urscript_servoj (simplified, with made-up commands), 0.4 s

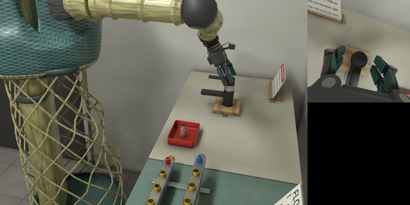R joints 95 37 62 111 53 73 110, 761 -151 160, 46 -21 -86, -42 -91 0, 80. Torso joints 848. Base. Camera 203 -1614 842, 12 87 -47, 99 -14 0
servoj([1.6522, 0.6504, 1.0835, 1.9399, 0.9233, 1.2776, 1.9216])
rq_move(73)
set_torso([0.848])
set_base([0.000, 0.000, 0.0000])

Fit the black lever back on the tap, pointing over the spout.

servoj([1.6854, 0.6581, 1.0944, 1.9829, 0.9518, 1.3094, 1.9282])
set_base([0.000, 0.000, -0.0002])
